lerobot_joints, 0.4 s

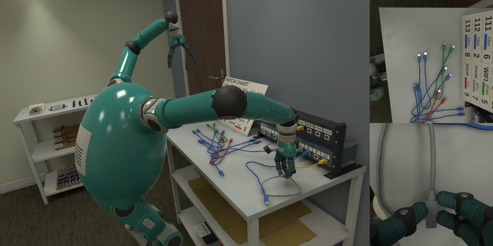R joints 46 110 -49 101 107 -63 -57, 394 -531 850, 3 2 -100, 43 90 3, 7, tips 0 -12 143, 12 13 146, -12 12 146. L joints 146 71 -80 92 -64 110 40, 457 206 1234, 18 5 -98, 95 -27 15, 126, tips 0 75 145, 12 -74 147, -12 -74 147. Torso joints 424. Base. Camera -347 -1053 1413, 49 80 -35, 82 -56 -11
{"right_j1.pos": 46.4, "right_j2.pos": 110.1, "right_j3.pos": -48.6, "right_j4.pos": 100.7, "right_j5.pos": 107.0, "right_j6.pos": -62.6, "right_j7.pos": -56.9, "right_grip.pos": 6, "right_thumb_x.pos": 0.0, "right_thumb_y.pos": -12.0, "right_thumb_z.pos": 143.4, "right_index_x.pos": 11.5, "right_index_y.pos": 13.1, "right_index_z.pos": 145.5, "right_middle_x.pos": -11.5, "right_middle_y.pos": 11.6, "right_middle_z.pos": 145.7, "left_j1.pos": 146.4, "left_j2.pos": 71.3, "left_j3.pos": -80.2, "left_j4.pos": 91.7, "left_j5.pos": -63.8, "left_j6.pos": 110.4, "left_j7.pos": 40.0, "left_grip.pos": 100, "left_thumb_x.pos": 0.0, "left_thumb_y.pos": 75.1, "left_thumb_z.pos": 145.4, "left_index_x.pos": 11.5, "left_index_y.pos": -74.0, "left_index_z.pos": 146.6, "left_middle_x.pos": -11.5, "left_middle_y.pos": -74.0, "left_middle_z.pos": 146.6, "t1.pos": 423.9, "forward.pos": 0.0, "left.pos": 0.0, "turn_left.pos": 0.0}

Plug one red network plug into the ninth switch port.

{"right_j1.pos": 45.3, "right_j2.pos": 105.0, "right_j3.pos": -49.4, "right_j4.pos": 93.5, "right_j5.pos": 104.7, "right_j6.pos": -62.2, "right_j7.pos": -50.0, "right_grip.pos": 0, "right_thumb_x.pos": 0.0, "right_thumb_y.pos": 15.1, "right_thumb_z.pos": 127.4, "right_index_x.pos": 11.5, "right_index_y.pos": -11.8, "right_index_z.pos": 132.6, "right_middle_x.pos": -11.5, "right_middle_y.pos": -13.3, "right_middle_z.pos": 132.7, "left_j1.pos": 146.4, "left_j2.pos": 71.4, "left_j3.pos": -80.2, "left_j4.pos": 91.7, "left_j5.pos": -63.8, "left_j6.pos": 110.4, "left_j7.pos": 40.0, "left_grip.pos": 100, "left_thumb_x.pos": 0.0, "left_thumb_y.pos": 75.1, "left_thumb_z.pos": 145.4, "left_index_x.pos": 11.5, "left_index_y.pos": -74.0, "left_index_z.pos": 146.6, "left_middle_x.pos": -11.5, "left_middle_y.pos": -74.0, "left_middle_z.pos": 146.6, "t1.pos": 424.0, "forward.pos": 0.1, "left.pos": -0.1, "turn_left.pos": 0.0}
